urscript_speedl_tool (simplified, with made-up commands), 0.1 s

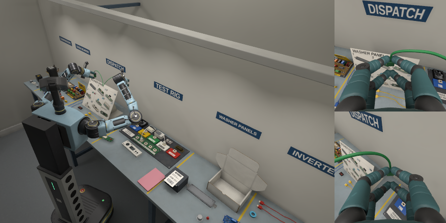R -308 798 1538, 1 58 82, 100 0 -1, 0, tips 19 -8 131, 19 8 132, -19 5 131, -19 -4 131. L -594 800 1660, 39 58 72, 88 0 -48, 1, tips 19 9 131, 19 -8 130, -19 -5 132, -19 5 132. Base. Camera 1219, 3 57 82, 100 -5 0

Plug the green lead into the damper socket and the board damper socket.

right: speedl(in_tool([-0.002, 0.004, -0.004, 0.01, 0.02, 0.02]), a=5)
right: rq_move(255)
right: set_thumb([0.000, 0.000, 0.000])
right: set_index([0.000, 0.000, 0.000])
right: set_middle([0.000, 0.000, 0.000])
right: set_ring([0.000, 0.000, 0.000])
left: speedl(in_tool([-0.006, 0.011, -0.002, -0.03, -0.02, 0.01]), a=5)
left: rq_move(255)
left: set_thumb([0.000, 0.000, 0.000])
left: set_index([0.000, 0.000, 0.000])
left: set_middle([0.000, 0.000, 0.000])
left: set_ring([0.000, 0.000, 0.000])
set_base([-0.129, -0.283, -0.55])
